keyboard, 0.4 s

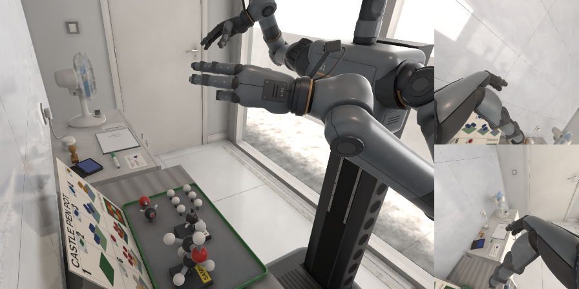R -11 163 1087, -57 69 -44, -51 12 85, 96, tips 17 -13 122, 29 106 123, 6 107 125, -13 40 67. L 14 140 530, -60 19 77, 79 28 55, 96, tips 17 13 122, 29 -106 124, 6 -107 125, -13 -40 67. Base. Camera 1481, 1 47 88, 100 -2 0

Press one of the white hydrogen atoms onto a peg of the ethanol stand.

R> a21 f14 s72 k26 q4 l4
